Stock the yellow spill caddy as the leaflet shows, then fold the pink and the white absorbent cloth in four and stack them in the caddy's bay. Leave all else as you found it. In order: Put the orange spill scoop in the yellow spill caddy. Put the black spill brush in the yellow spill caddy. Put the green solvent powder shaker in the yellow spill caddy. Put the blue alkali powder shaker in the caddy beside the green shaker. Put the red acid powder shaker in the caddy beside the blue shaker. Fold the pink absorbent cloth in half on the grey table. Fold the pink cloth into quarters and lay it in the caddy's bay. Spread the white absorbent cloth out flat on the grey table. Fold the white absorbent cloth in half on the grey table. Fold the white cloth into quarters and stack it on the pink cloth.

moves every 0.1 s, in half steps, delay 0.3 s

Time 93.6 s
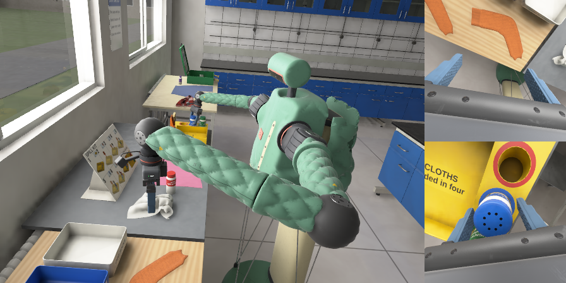C525 R476723828479596484444501583073e592654766 L465638438500600500481500598110e578605384

R514438505e507490501
R506414479503494500500e516488501
R488406442506488500500e516488501
R473414408507482498500e513488501
R467430385507480498500e510490501
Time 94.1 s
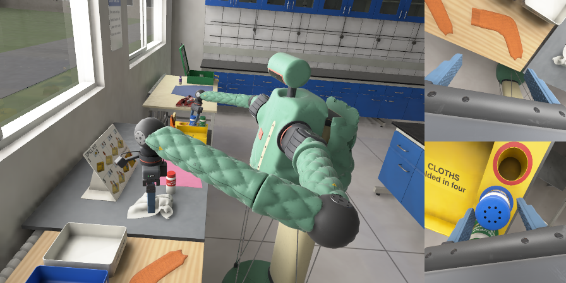C525 R478716829479596484444501583073e595653766 L465638439500600500481500598110e578605384

R468446375506480500500e507494501
R469454371506478500500e506496500
R475462368504478498500e499494501
R477466365504478498500e494490503
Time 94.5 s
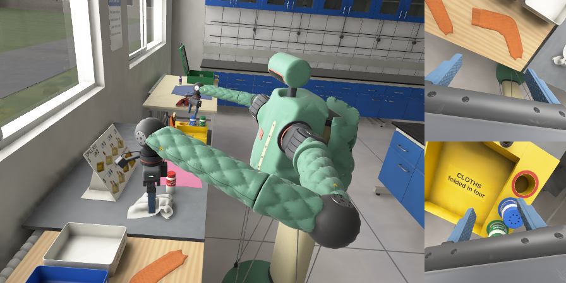C525 R472700809481597487434497575073e599651766 L466638438500600500481500598110e578605384

R480470365504480498500e489490503
R480472362504480498500e482488505
R481476361504480498500e475486507
R481480358504478498500e468482508
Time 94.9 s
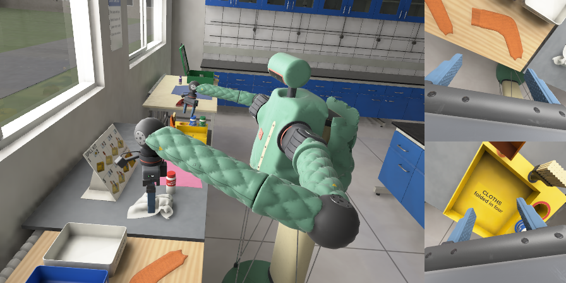C525 R467693783483598489424494564073e600650766 L465638439500600500481500598110e578604384

R483482359504478498500e462480509
R484484361504478498500e454476509
R485486359504480498500e445474509
R488486359504480498500e437468510
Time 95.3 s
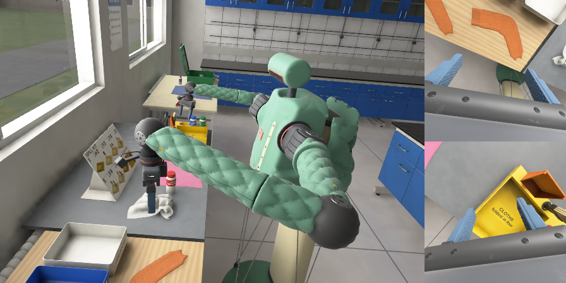C525 R462688751486599491414493551073e595648767 L465638438500600500481500598110e578604384

R488490362503480497500e428462510
R490492360503478497500e421458509
R491494362503480497500e411456505
R493494360504480498500e401450501
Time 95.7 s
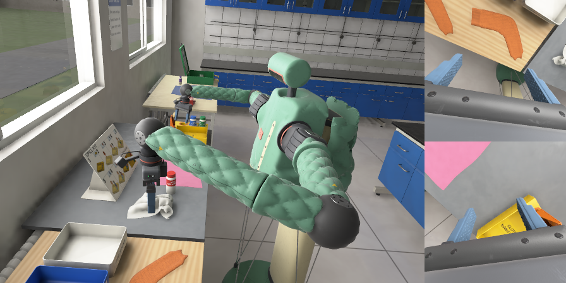C525 R460686726488599493408492539073e584642769 L465638438500600500481500598110e578604384

R493498360504480498500
R493500360501478499500
R496502363501478499500
R497502359503478497500
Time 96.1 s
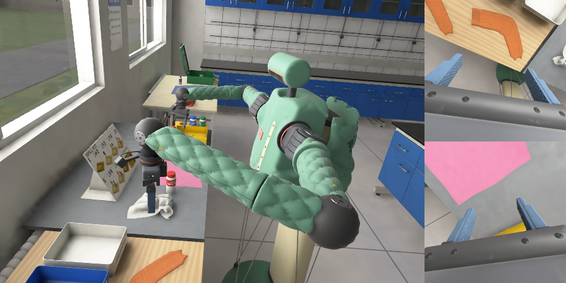C525 R457686694491600495403493523073e566632769 L465638438500600500481500598110e578604384

R498506360503480497500
R498510360503480497500e348428447
R501512363503480497500e346428434
R503512364503478497500e347432424
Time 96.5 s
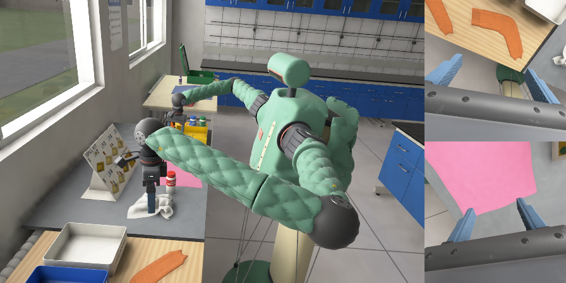C525 R457687669494600496401494510073e541619764 L466638438500600500481500598110e578604384

R507520365503478497500e349446413
R510528362501478499500e350456400
R513534365501480499500e355468389
R516538371501480496500e363478383
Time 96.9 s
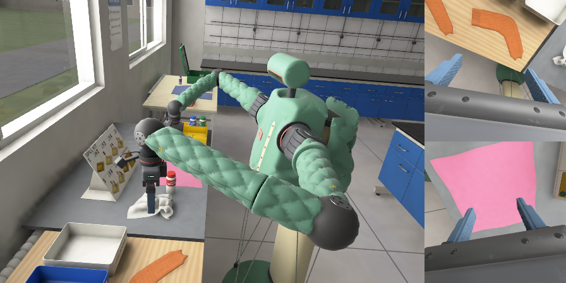C525 R457690641496600498400496495073e511606749 L465638438500600500481500598110e578604384

R521544389501480496500e383494390
R524548408500482497500e405508399
R519546441499488499500
R512540473
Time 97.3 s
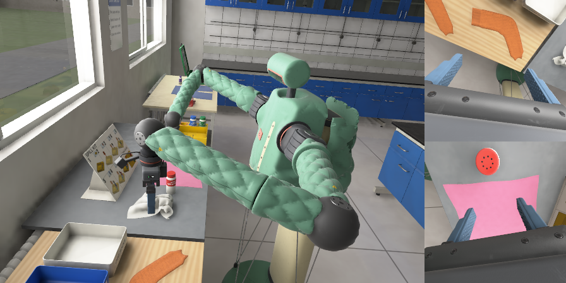C525 R459698613499600500402499480073e484601727 L465638438500600500481500598110e578604384

R505526494
hold
hold
hold
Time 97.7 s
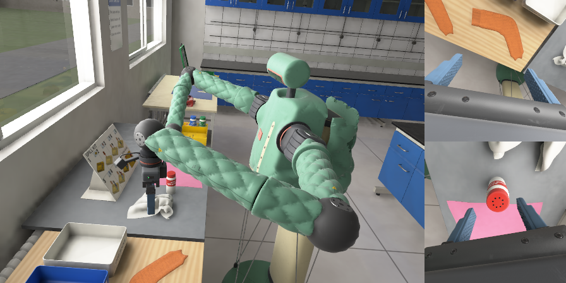C525 R463707602500600501404500473073e476604718 L466638438500600500481500598110e579604384

hold
hold
R502498504
R502500507
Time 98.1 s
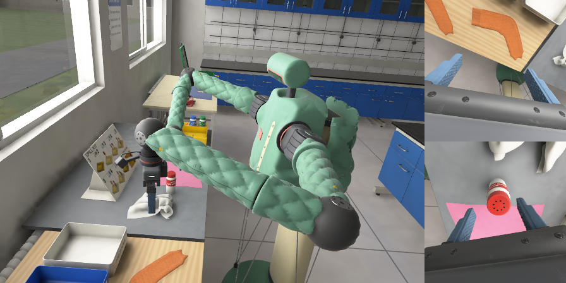C525 R463708602500600500404500473073e476604718 L466638438500600500481500598110e579604384

R502500507
hold
hold
hold
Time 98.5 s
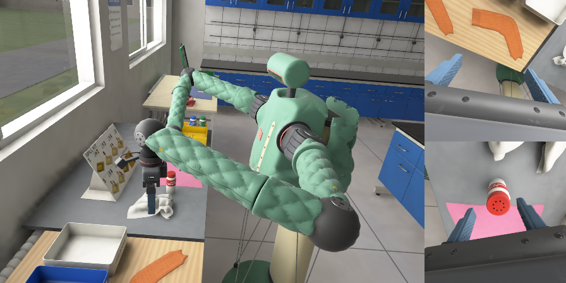C525 R462708602500600500404500473073e476605718 L466638438500600500481500598110e579604384

R494514503500500500512
R490530505
R492540506
R497540503e484516482
R501540501
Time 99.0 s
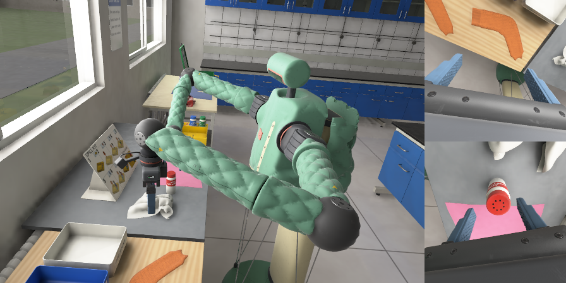C525 R461712603500600500404500473085e476606718 L466638438500600500481500598110e579604384

R501538501
R503538503
R503534503
R503520503
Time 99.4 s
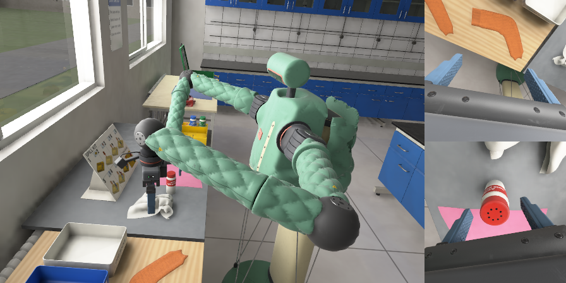C525 R461719603500600500404500473085e473610716 L466638438500600500481500598110e579604384

hold
hold
hold
hold
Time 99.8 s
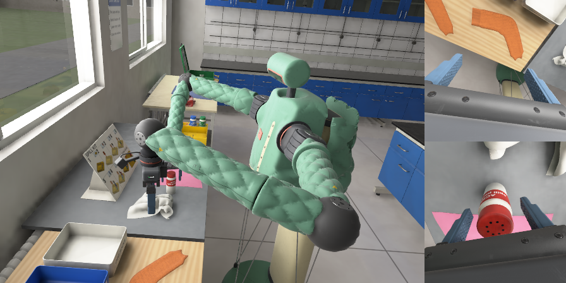C525 R461725603500600500404500473085e473613715 L466638438500600500481500598110e579604384

R500498503500500500460
R500498503500500500460
R501498501500500500460
R501498501500500500460
R501498501500500500460
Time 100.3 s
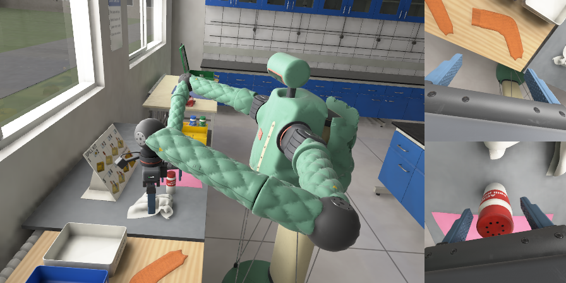C525 R461725603500600500404500473068e473613715 L466638438500600500481500598110e579604384

R503498503500500500490
R503498503500500500490
R503498503500500500490
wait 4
R500466508
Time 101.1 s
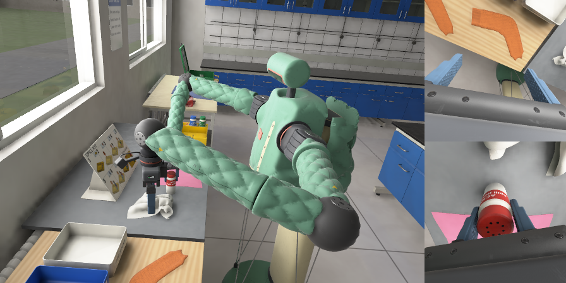C525 R461725603500600500404500473051e473613715 L466638438500600500481500598110e579604384

R501436523500504500500e521470522
R500428562499516501500e555470561
R502438605500530500500e586482593
R501450632500534500500e611502610
R500458639500534500500e621508608
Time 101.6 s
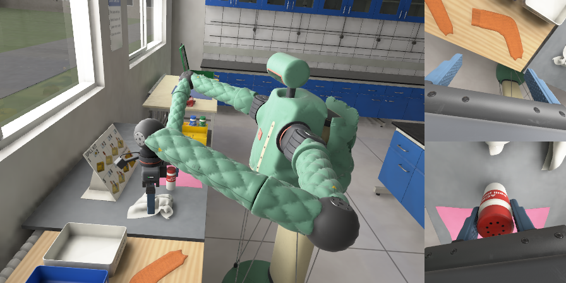C525 R460716608500600500403500478051e479608722 L465639438500600500481500598110e579604384

R502470637500534500500e625522598
R499472637500534500500e628524588
R499474640501532499500
R499474640501532499500
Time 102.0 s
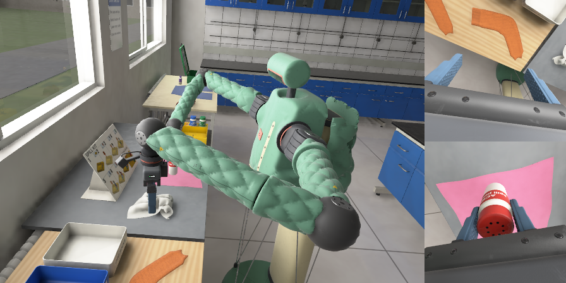C525 R460707635500600500400500501051e505610746 L466638438499600500481500598110e579604384

R500478639503532500500
R499480640501532501500
R499482640501532501500
R500484639500532500500
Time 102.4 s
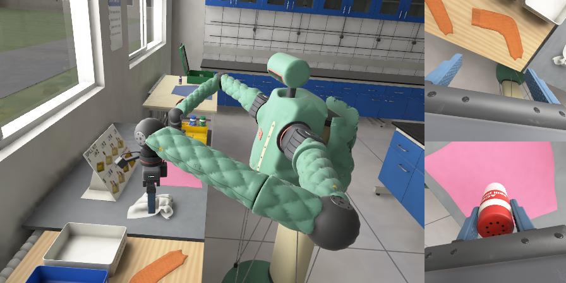C525 R460703663500600500403500524051e535619762 L466638438500600500481500598110e578604384

R499484637503530500500
R499484637503530500500
R499486640503532500500e574526508
R499488637500532500500e560526503
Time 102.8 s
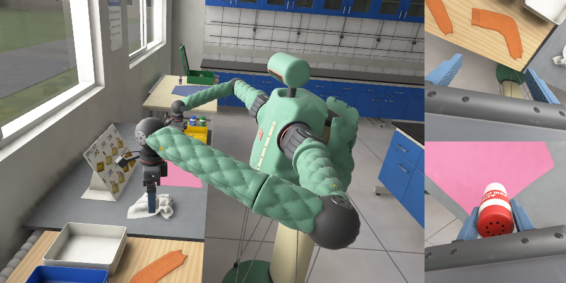C525 R459700692500600499411500545051e559628768 L466638438500600500481500598110e578604384

R499488640500532500500e551526501
R500488642501532501500e544518500
R500490639503532500500e533510500
R500490636503530500500e520508499
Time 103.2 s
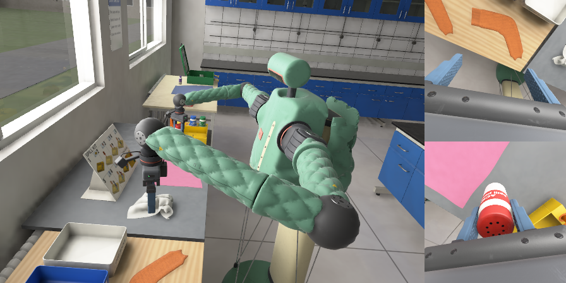C525 R459698725500600499425501566051e576634769 L466638438500600500481500598110e578604384

R500492639503532500500e517508499
R499492637501532501500e506500500
R499494640501532501500e497498500
R499494637501532501500e489498500
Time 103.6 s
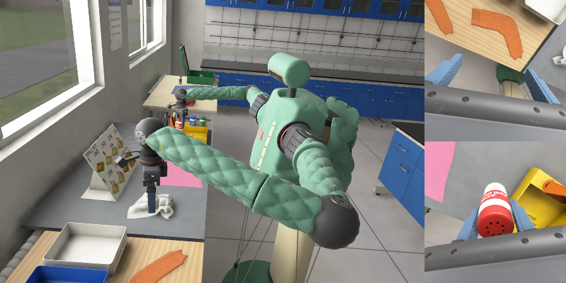C525 R459697749500600500439500580051e584637769 L466638439500600500481500598110e578604384

R500498639503532500500e483496501
R500500639503532500500e475494501
R499502637503532500500e466490501
R497504639501534501500e460482502
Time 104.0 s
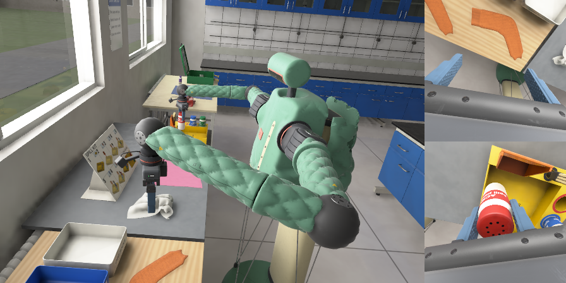C525 R458697778500600499459501591051e584638769 L466638439500600500481500598110e578604384

R499508637501534501500e449478502
R500512636503534500500e439474501
R500518622503532500500e433478499
R500524600503530500500
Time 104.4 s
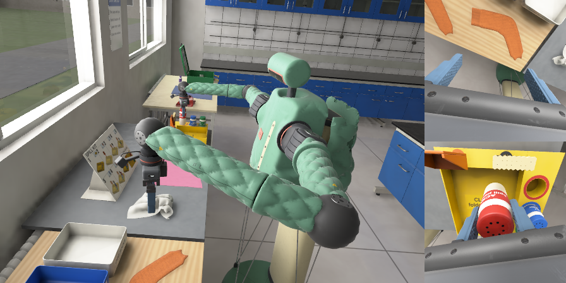C525 R458700810500600499485501599051e578636769 L465638439500600500481500598110e578605384

R499526567503520500500
R501528531
R500516508
R501502501501500501500
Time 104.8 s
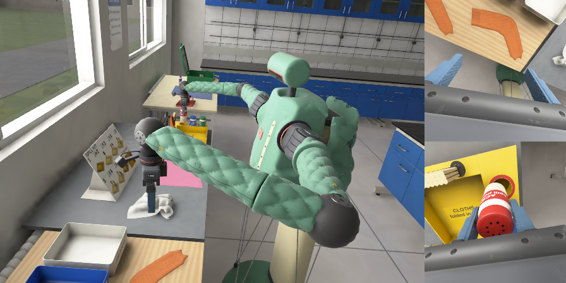C525 R457706828501600499502501600051e568632769 L465638439500600500481500598110e578604384

hold
hold
hold
hold
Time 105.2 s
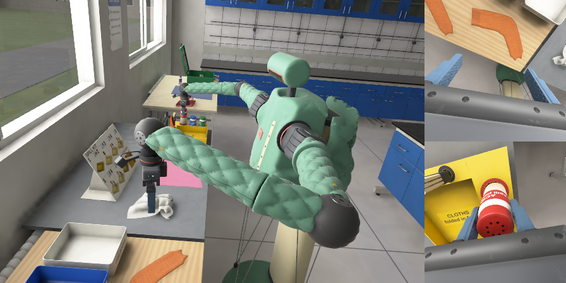C525 R457708829500600500502500600051e567631769 L466638438500600500481500598110e578604384

R501494496
R503492494
hold
R504494496
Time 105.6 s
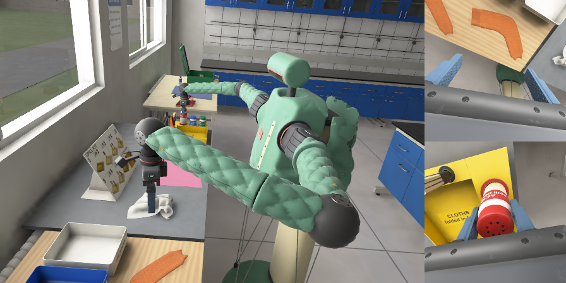C525 R457708829500600500502500600051e567631769 L465638439500600500481500598110e578604384

hold
hold
hold
R506498500
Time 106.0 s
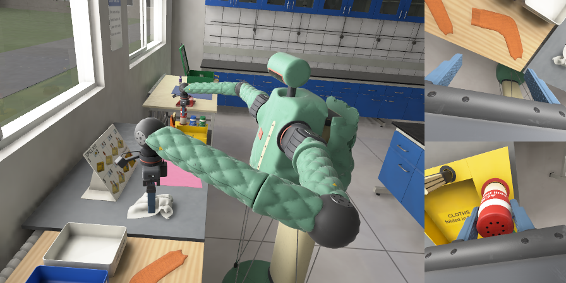C525 R457708828500600500502500600051e567632769 L466638438500600500481500598110e578604384

R507500498
R507504498
R504506498
R503506500
R501506499
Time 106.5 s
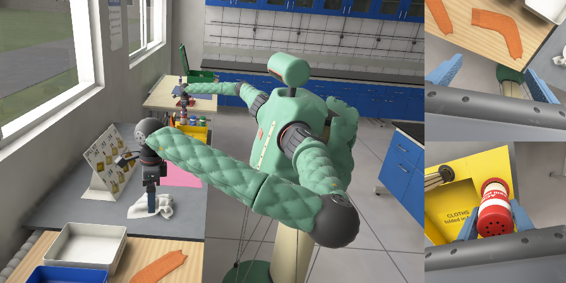C525 R458710829500600500502500600051e567632769 L466638438500600500481500598110e578604384

R503506497
R503506497
R503504497
R501504499
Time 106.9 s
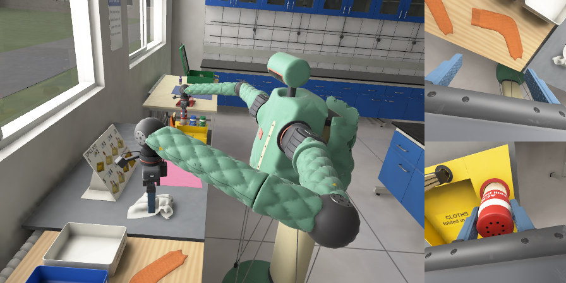C525 R458712829500600500502500600051e567631769 L465638438500600500481500598110e578604384

R501506499
R503506497
R504506498
R504506498
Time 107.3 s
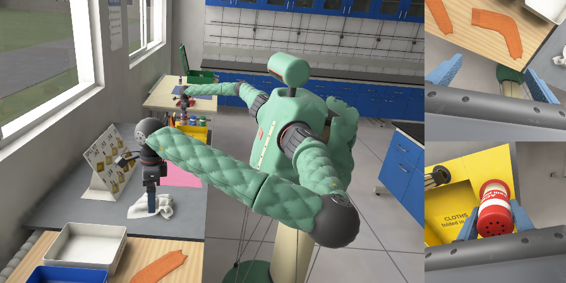C525 R457714829500600500502500600051e566631769 L466638438500600500481500598110e578604384

R503506497
R503506497
R503506497
R504506498
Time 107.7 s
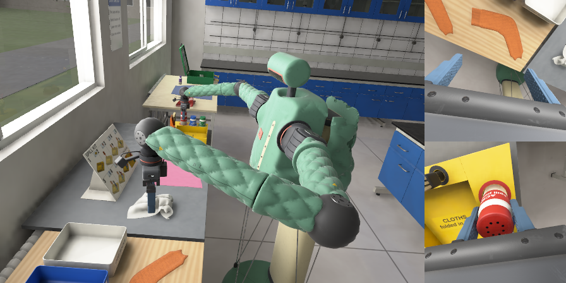C525 R458717829500600500502500600051e565631769 L465638439500600500481500598110e578604384

R504506498
R501506499e477484498
R501506499e474482498
R503508497e474486498
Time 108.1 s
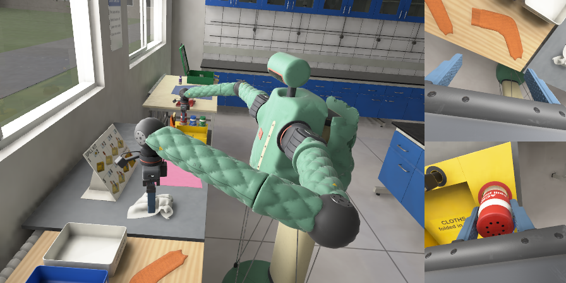C525 R458719829500600500502500600051e564630769 L465638438500600500481500598110e578604384

R501506496
R503506497
R503504497
R504502498
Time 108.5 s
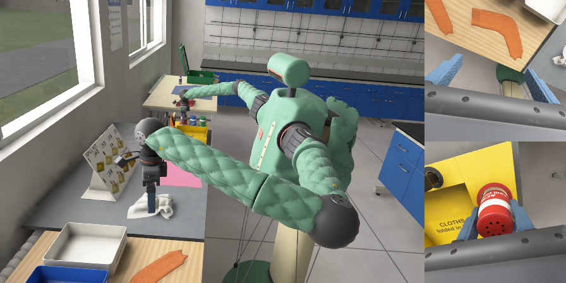C525 R458722829500600500502500600051e562628769 L465638438500600500481500598110e578605384

R503500497
hold
R501494499
hold
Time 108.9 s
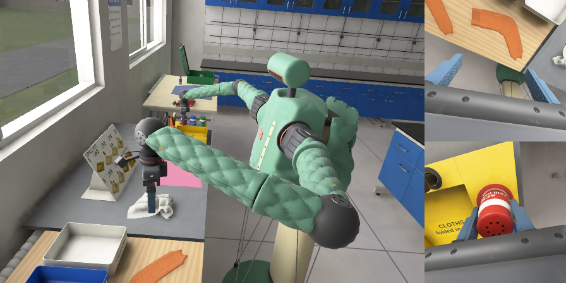C525 R458723829500600500502500600051e562628769 L466638438500600500481500598110e578605384

hold
R504494498
hold
hold
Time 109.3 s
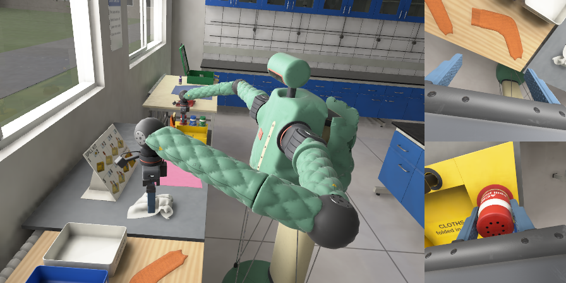C525 R457723829500600500502500600051e562628769 L465638439500600500481500598110e578605384

R503496497500500500522
hold
hold
hold
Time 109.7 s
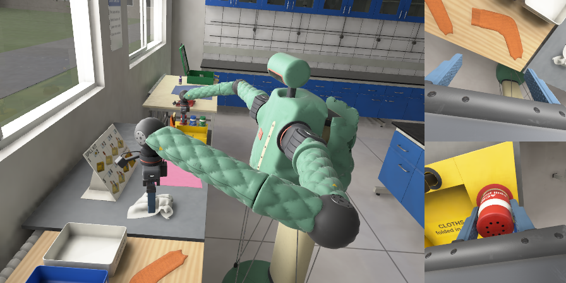C525 R458723829500600500502500600051e562628769 L466638438500600500481500598110e578605384

hold
hold
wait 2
R504484498
R503458497
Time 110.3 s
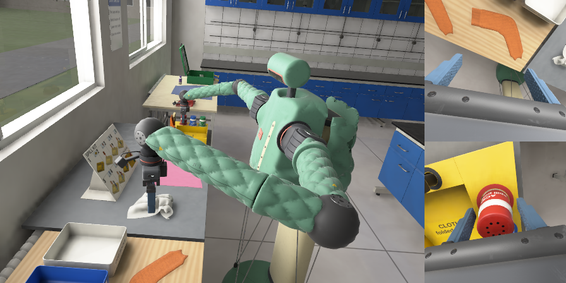C525 R458723829500600500502500600073e562628769 L466638439500600500481500598110e578605384

R501428499
R501396499
R504374496
R507368490e514502502
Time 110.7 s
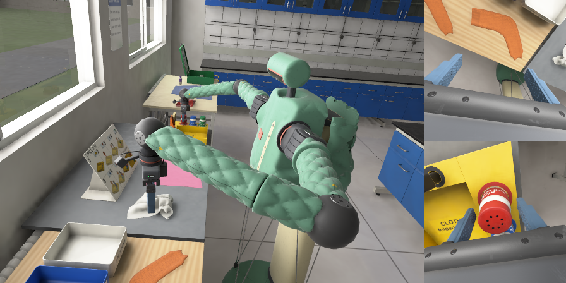C525 R457713829500600500502500600073e565628769 L465638439500600500481500598110e578605384

R513372477e524510500
R532388453
R546402429
R560420411499500499500
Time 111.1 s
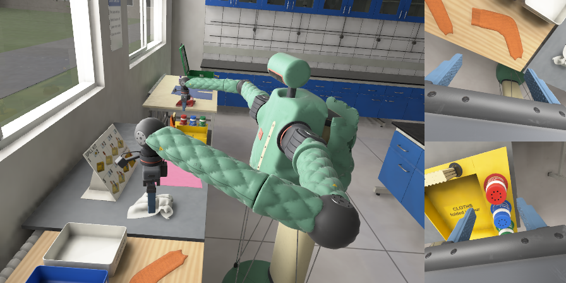C525 R459688826500600500502500600073e572629770 L465638438500600500481500598110e578605384

R564432401e571520497
R566440398e568524494
R566440395e568524491
R565442397e563516490
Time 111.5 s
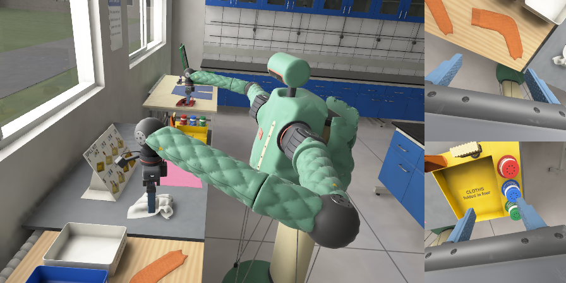C525 R471672808500600501502500600073e588633770 L466638438500600500481500598110e578605384

R562448402e553504492
R553456418e549480494
R537468442e532466497
R520482467e517470499
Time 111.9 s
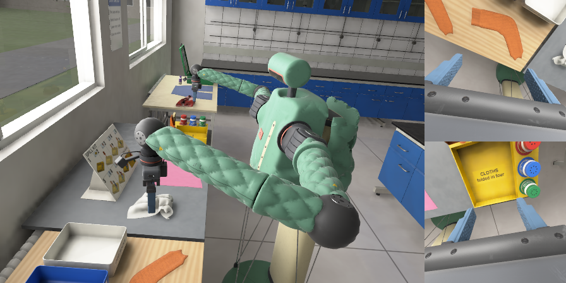C525 R484661788500600501502499600073e604637767 L466638438500600500481500598110e578605384

hold
hold
hold
hold
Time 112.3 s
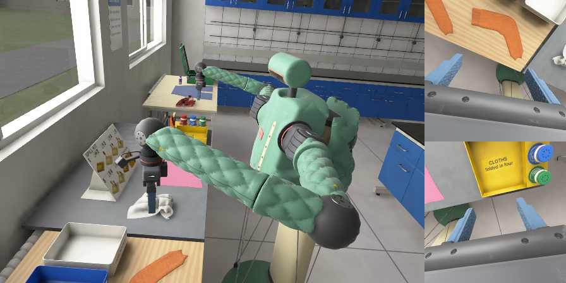C525 R487658783500600500502500600073e609632767 L466638438500600500481500598110e578604384

hold
R506494497
R506494497
hold
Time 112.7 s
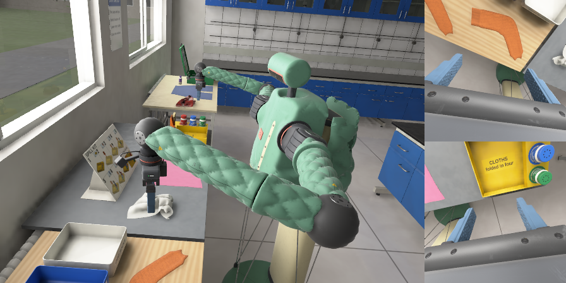C525 R487659783500600500502500600073e609632767 L465638439500600500481500598110e578604384

hold
hold
B498497499
B494490496
B490481493
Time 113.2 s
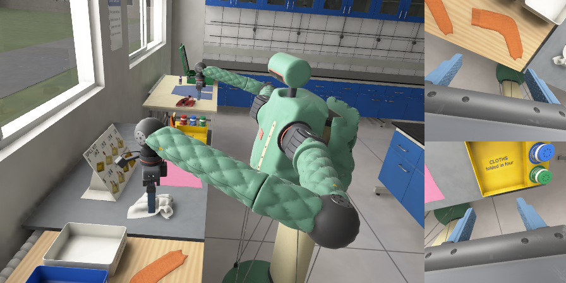C525 R487658783501600500502500600073e609632767 L465638439500600500481500598110e578604384

B485473490
B480466486
B475458483
B473453481
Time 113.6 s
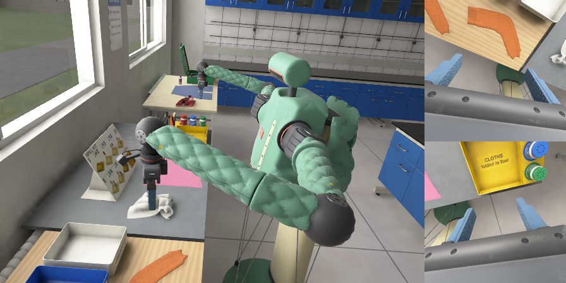C525 R495658794501600500504500600073e615632774 L465639450500600500483500599110e577604392

B470448480
B467445478
B466443477
B467443477
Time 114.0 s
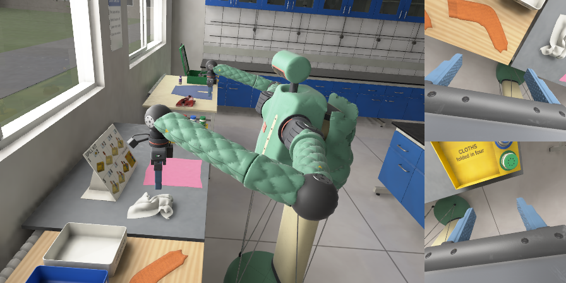C525 R513658818500600500509500600073e633632794 L466638477500600500488500599110e574604414

B468444478
B468445478
B470450479
B473455481
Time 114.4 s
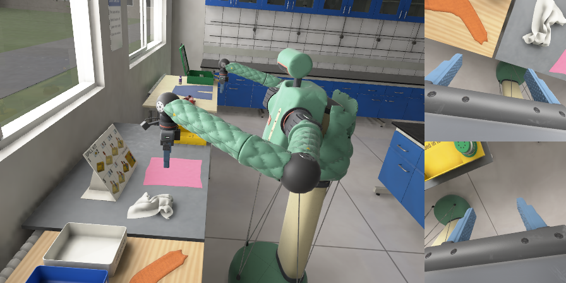C525 R541659854500600499516500599073e656632818 L470638516500600500495500600110e573604442

B477460484
B481467487
B486475490
B491484493
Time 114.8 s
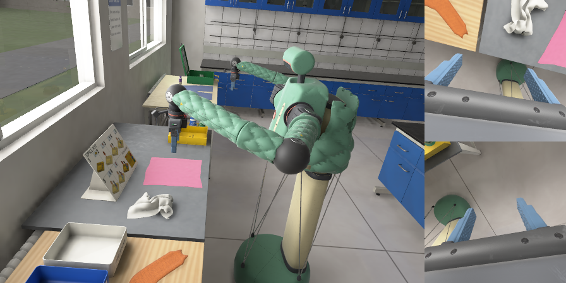C525 R560658874500600499521501598073e676632836 L474638540500600500500500600110e574605465

B496492497
hold
hold
hold
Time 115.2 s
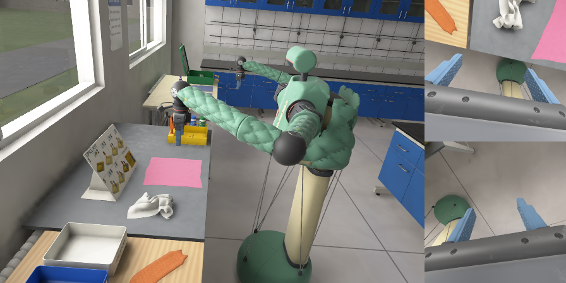C525 R569658883500600499523501597073e684632842 L475638551500600500502500600110e574605474

hold
hold
hold
hold
